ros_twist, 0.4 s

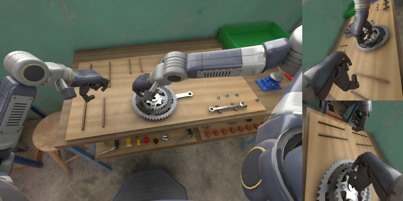R 447 -30 51, -2 -2 -100, 65 76 -3, 2, tips 18 33 107, 19 57 108, 7 43 67, -10 41 60, -21 41 54. L 451 145 100, 0 0 -100, -64 77 0, 19, tips 17 -23 106, 17 -71 108, 6 -44 74, -10 -40 66, -21 -39 60. Base. Camera 104 -10 536, 55 -8 -83, -15 -99 0

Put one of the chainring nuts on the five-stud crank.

right_twist: {linear: {x: -0.001, y: 0.001, z: -0.009}, angular: {x: 0.00, y: 0.00, z: 0.00}}
right_gripper: {position: 0.000}
right_thumb: {thumb_x: 0.000, thumb_y: 0.000, thumb_z: 0.000}
right_index: {index_x: 0.000, index_y: 0.000, index_z: 0.000}
right_middle: {middle_x: 0.000, middle_y: 0.000, middle_z: 0.000}
right_ring: {ring_x: 0.000, ring_y: 0.000, ring_z: 0.000}
right_little: {little_x: 0.000, little_y: 0.000, little_z: 0.000}
left_twist: {linear: {x: 0.000, y: 0.000, z: 0.000}, angular: {x: 0.00, y: 0.00, z: 0.00}}
left_gripper: {position: 0.019}
left_thumb: {thumb_x: 0.000, thumb_y: 0.000, thumb_z: 0.000}
left_index: {index_x: 0.000, index_y: 0.000, index_z: 0.000}
left_middle: {middle_x: 0.000, middle_y: 0.000, middle_z: 0.000}
left_ring: {ring_x: 0.000, ring_y: 0.000, ring_z: 0.000}
left_little: {little_x: 0.000, little_y: 0.000, little_z: 0.000}
cmd_vel: {linear: {x: 0.000, y: 0.000}, angular: {z: 0.000}}
